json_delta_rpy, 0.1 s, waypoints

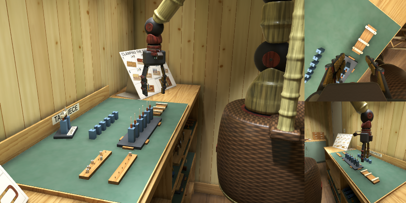R 513 -44 136, 0 0 -100, -71 -70 0, 73. Camera 16 1031 444, 41 -87 -29, -90 -43 0

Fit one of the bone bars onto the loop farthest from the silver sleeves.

{"arm": {"position": {"x": 1.9, "y": -15.7, "z": -20.0}, "rotation": {"roll": -0.3, "pitch": 0.1, "yaw": -13.9}}}
